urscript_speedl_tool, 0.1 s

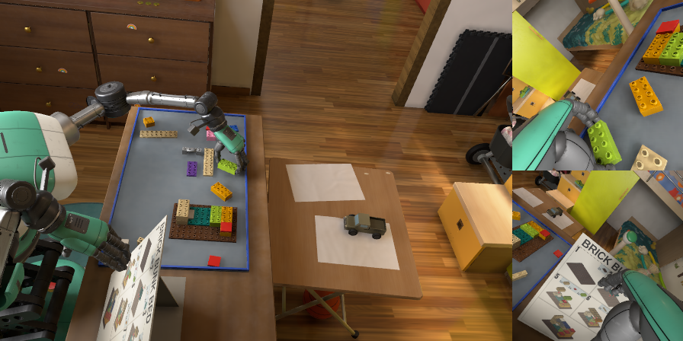R -240 789 504, 0 100 0, 100 0 3, 96, tips 15 -12 123, 21 106 124, 4 106 125, -13 107 122, -28 104 102. L 26 1010 1017, 0 100 0, -90 0 45, 59, tips 15 -10 124, 23 -84 125, 6 -84 125, -10 -40 61, -20 -39 55. Base. Camera 1821, 8 71 70, 99 -11 0

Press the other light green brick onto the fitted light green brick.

speedl(in_tool([0.000, 0.000, 0.000, 0.00, 0.00, 0.00]), a=5) # right
rq_move(0) # right
set_thumb([0.000, 0.000, 0.000]) # right
set_index([0.000, 0.000, 0.000]) # right
set_middle([0.000, 0.000, 0.000]) # right
set_ring([0.000, 0.000, 0.000]) # right
set_little([0.000, 0.000, 0.000]) # right
speedl(in_tool([0.000, 0.000, -0.013, 0.00, 0.00, 0.00]), a=5) # left
rq_move(139) # left
set_thumb([0.000, 0.000, 0.000]) # left
set_index([0.000, 0.000, 0.000]) # left
set_middle([0.000, -0.010, 0.007]) # left
set_ring([0.000, 0.000, 0.000]) # left
set_little([-0.002, 0.000, -0.012]) # left
set_base([0.000, 0.000, 0.00])
